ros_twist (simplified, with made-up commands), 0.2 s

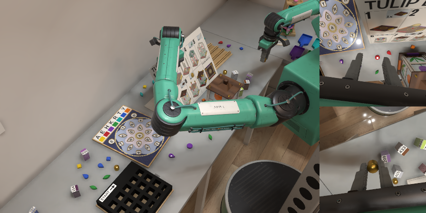R 429 -147 160, -1 0 -100, -17 98 0, 22. L 503 396 262, -1 1 -100, 7 -100 -1, 40. Base. Camera -318 1025 1176, 56 -39 -73, -58 -82 -1

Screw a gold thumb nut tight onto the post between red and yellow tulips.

right_twist: {linear: {x: -0.060, y: 0.237, z: 0.115}, angular: {x: 0.00, y: 0.03, z: 1.26}}
right_gripper: {position: 0.000}
left_twist: {linear: {x: 0.000, y: 0.002, z: -0.001}, angular: {x: 0.00, y: 0.00, z: 0.00}}
left_gripper: {position: 0.040}
cmd_vel: {linear: {x: 0.000, y: 0.000}, angular: {z: 0.00}}
